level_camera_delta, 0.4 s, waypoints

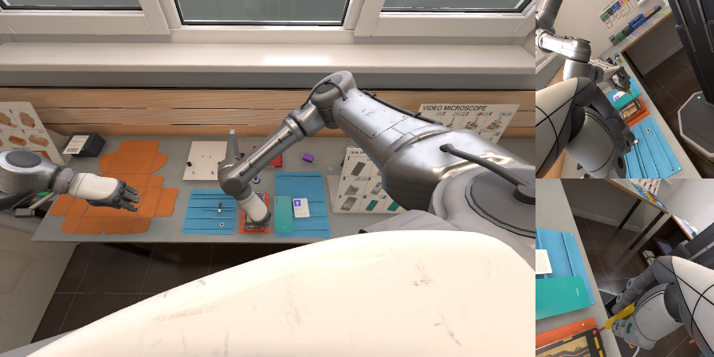R -25 705 233, 0 100 -4, 68 -3 -74, 4, tips 17 38 134, 26 59 135, 8 58 135, -11 38 70. L -405 555 217, 17 98 0, -98 17 0, 0, tips 23 -48 87, 19 -52 135, 6 -47 80, -11 -44 71. Base. Head -18 60. Camera 828, 0 87 50, 100 0 0

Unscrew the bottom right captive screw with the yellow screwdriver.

R501500500499601501496t503517494i498491496m499490495r500500500 L500500500501500500500t500500500i499500500m500500500r500500500 B500500500 E501500
